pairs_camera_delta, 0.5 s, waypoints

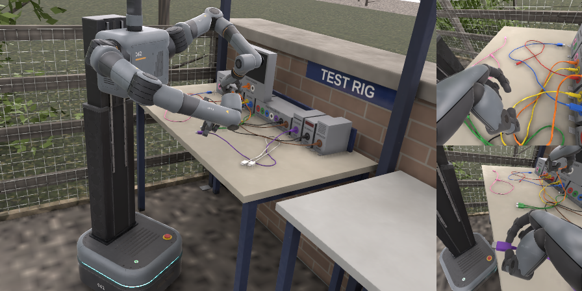R -61 -48 1650, -53 78 34, 7 -37 93, 3, tips 16 31 107, 25 57 109, 6 45 63, -14 42 57. L 70 -260 1996, 23 67 71, 93 6 -36, 18, tips 17 -22 108, 26 -70 109, 6 -44 75, -13 -40 67. Base. Camera 1568, 7 -91 -41

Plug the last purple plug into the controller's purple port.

R: position x=+9 y=+23 z=-69 rotation rx=+2.3 ry=-26.0 rz=-12.4 grip=-3 thumb thumb_x=+4 thumb_y=+22 thumb_z=-12 index index_x=-2 index_y=-21 index_z=-15 middle middle_x=+0 middle_y=+0 middle_z=+0 ring ring_x=+0 ring_y=+0 ring_z=+0 | L: position x=+0 y=+0 z=+0 rotation rx=+0.2 ry=+0.4 rz=+0.5 grip=+1 thumb thumb_x=+0 thumb_y=+0 thumb_z=+0 index index_x=+1 index_y=+0 index_z=+0 middle middle_x=+0 middle_y=+0 middle_z=+0 ring ring_x=+0 ring_y=+0 ring_z=+0 | base forward=+0 left=+0 turn_left=+0.0
